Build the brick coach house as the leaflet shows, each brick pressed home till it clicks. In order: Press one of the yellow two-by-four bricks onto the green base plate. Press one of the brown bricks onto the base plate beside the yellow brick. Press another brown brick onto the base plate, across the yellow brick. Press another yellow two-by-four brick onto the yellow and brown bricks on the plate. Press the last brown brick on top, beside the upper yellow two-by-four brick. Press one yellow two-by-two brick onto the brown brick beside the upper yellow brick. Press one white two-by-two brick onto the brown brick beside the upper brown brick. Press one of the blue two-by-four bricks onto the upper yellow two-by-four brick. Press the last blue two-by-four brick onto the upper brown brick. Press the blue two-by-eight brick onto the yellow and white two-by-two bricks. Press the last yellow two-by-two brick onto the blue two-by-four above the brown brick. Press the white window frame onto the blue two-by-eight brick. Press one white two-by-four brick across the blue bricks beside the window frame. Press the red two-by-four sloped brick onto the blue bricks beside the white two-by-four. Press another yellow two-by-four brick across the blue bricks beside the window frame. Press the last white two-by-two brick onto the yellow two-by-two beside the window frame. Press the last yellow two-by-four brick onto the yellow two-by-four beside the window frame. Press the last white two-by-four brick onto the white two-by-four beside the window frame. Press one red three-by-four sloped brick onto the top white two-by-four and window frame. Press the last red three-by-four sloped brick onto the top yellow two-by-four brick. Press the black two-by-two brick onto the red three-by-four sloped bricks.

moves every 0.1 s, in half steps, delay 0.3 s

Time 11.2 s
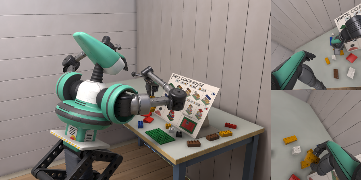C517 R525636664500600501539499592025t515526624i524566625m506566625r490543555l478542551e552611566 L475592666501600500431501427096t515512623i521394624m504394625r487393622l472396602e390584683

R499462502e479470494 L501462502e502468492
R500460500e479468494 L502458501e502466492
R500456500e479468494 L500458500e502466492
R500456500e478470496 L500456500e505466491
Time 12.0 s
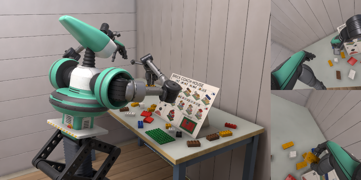C517 R525616663501600501540499592025t515526624i524566625m506566625r490543555l478542551e543599566 L475572665501600501431502427096t515512623i521394624m504394625r487393622l472396602e393571681

R500482500e476490497 L503480503e506490493
R499496502e481506501 L501496502e509506498
L499504502498500501500
hold
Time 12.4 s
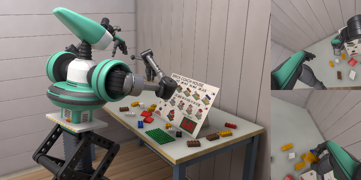C517 R525610664500600501540499592025t515526624i524566625m506566625r490543555l478542551e538594565 L475565666500600501432501427096t515512623i521394624m504394625r487393622l472396602e394565679

R502496501500500500500
hold
hold
B500502496
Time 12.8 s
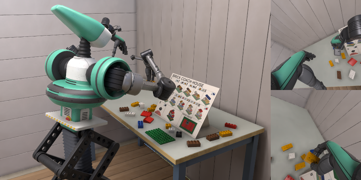C517 R525611664500600500540499592025t515526624i524566625m506566625r490543555l478542551e536595565 L476566666500600499432499427096t515512623i521394624m504394625r487393622l472396602e395566679

B501508485
B503516471
B505523456
B506530445
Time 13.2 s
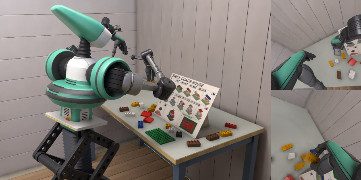C517 R526610663500600501540499592025t515526624i524566625m506566625r490543555l478542551e536595565 L476566666500600500432500427096t515512623i521394624m504394625r487393622l472396602e396566679

B507535434
B509539426
B510541420
B510543418
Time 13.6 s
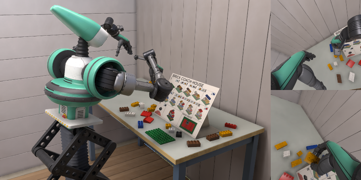C517 R533610658500600500551499586025t515526624i524566625m506566625r490543555l478542551e531595560 L484566667500600500423500436096t515512623i521394624m504394625r487393622l472396602e404566688

B510543419
L500498500 B510541423
B509537428
B507533436
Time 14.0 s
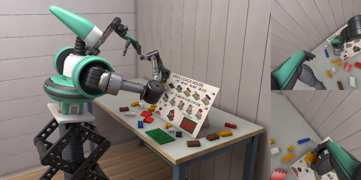C517 R543610647500600500569499572025t515526624i524566625m506566625r490543555l478542551e520595552 L497566666500600500411500455096t515512623i521394624m504394625r487393622l472396602e424566704

B505527447
B504521460
B503514474
Rt505531488i497483494
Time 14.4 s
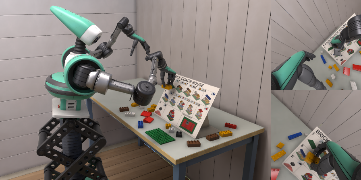C517 R550610636500600500582500558025t515526624i524566625m506566625r490543555l478542551e509595546 L509566663500600500404500473096t515512623i521394624m504394625r487393622l472396602e445566715

hold
hold
hold
hold
